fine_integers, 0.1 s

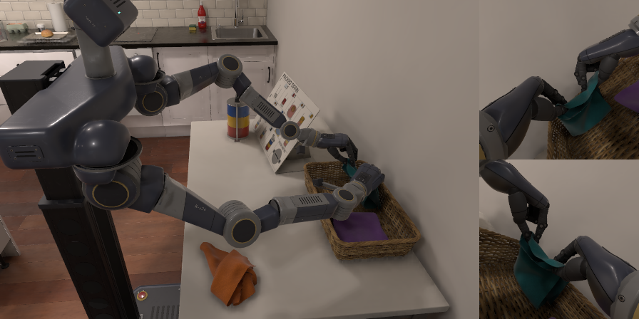R 778 63 957, 54 51 -67, 49 46 74, 0, tips 14 39 125, 25 51 126, 7 53 127, -10 43 56, -22 42 51. L 749 148 973, 61 -19 -77, -74 22 -64, 0, tips 16 -40 125, 25 -51 126, 7 -51 126, -10 -43 56, -22 -42 51. Base. Camera 291 -755 1604, 7 83 -55, 100 -8 0
77847,6316,95675,10447,23951,10624,0,1396,3870,12523,2486,5052,12580,662,5345,12672,-1005,4337,5576,-2171,4173,5075,74873,14795,97276,-15625,21128,-7661,0,1626,-4002,12532,2476,-5134,12603,729,-5094,12643,-998,-4347,5563,-2185,-4164,5075,0,0,0

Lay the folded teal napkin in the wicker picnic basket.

77155,6268,94824,10518,24498,9945,0,1743,6322,11530,2060,3857,12114,521,4059,11979,-1018,4365,5554,-2105,4091,5148,74341,14800,96277,-15854,21496,-7079,8,1744,-6437,11537,2037,-3852,12047,514,-3887,11925,-1010,-4374,5542,-2135,-4136,5098,11,-5,-1
